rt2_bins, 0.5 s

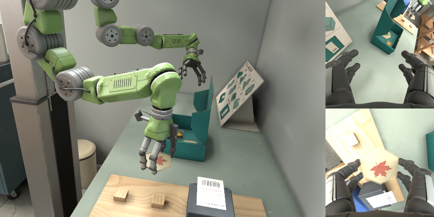R 433 -292 940, 0 -1 -100, 38 92 -1, 81, tips 18 -49 146, 18 48 147, -18 48 146, -18 -48 146. L 506 313 1028, 13 -76 -64, -84 -43 33, 99, tips 19 58 147, 18 -58 147, -18 -58 147, -18 57 147. Base. Camera 508 -888 1381, -11 91 -41, 99 15 7

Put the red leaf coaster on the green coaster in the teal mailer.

0 143 215 129 128 127 171 122 128 128 128 128 128 128 128 128 128 128 128 128 127 128 128 128 128 128 53 128 128 128 128 128 128 128 128 128 128 128 128 128 128 128
